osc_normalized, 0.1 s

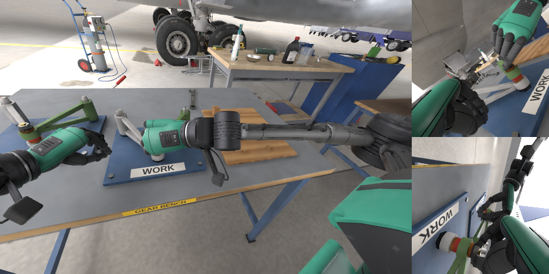R 497 -115 86, 85 -4 -53, 5 100 0, 6, tips 14 30 124, 16 58 124, 7 45 63, -10 43 56, -22 42 51. L 532 10 56, 36 -47 -80, -48 65 -60, 0, tips 15 -41 123, 21 -51 125, 4 -50 125, -12 -51 122, -27 -53 110. Base. Head -31 30. Camera 168 -46 373, 63 -45 -64, -51 -86 11

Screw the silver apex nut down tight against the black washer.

[0.000, 0.002, 0.001, 0.004, 0.000, 0.041, 1.00, -0.016, -0.084, 0.062, -0.019, 0.071, 0.044, 0.000, 0.000, 0.000, 0.000, 0.000, 0.000, 0.000, 0.000, 0.000, 0.000, 0.000, 0.000, 0.000, 0.000, 0.000, 1.00, 0.000, 0.000, 0.000, 0.000, 0.000, 0.000, 0.000, 0.000, 0.000, 0.000, 0.000, 0.000, 0.000, 0.000, 0.000, 0.000, 0.000, 0.000, 0.000, 0.000]
